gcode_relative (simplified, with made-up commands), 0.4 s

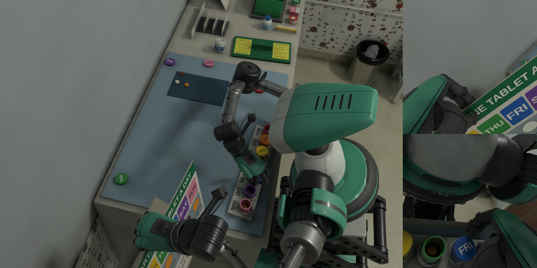R 301 51 69, -8 -14 -99, -88 48 1, 51, tips 15 14 124, 24 80 125, 6 80 125, -10 39 64, -21 39 58. L 496 461 365, 14 -3 -99, -97 20 -14, 0, tips 15 -39 124, 23 -54 125, 5 -53 125, -10 -43 56, -22 -42 51. Base. Camera 335 755 1172, 13 -59 -79, -97 -25 2

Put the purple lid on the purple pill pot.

T1 G91 G1 X33.7 Y-38.5 Z25.2 A0.0 B-0.1 C-10.2 S55.1
T1 M100 (ring) 0.0 -0.3 1.0
T1 M100 (little) -0.3 1.0 0.6
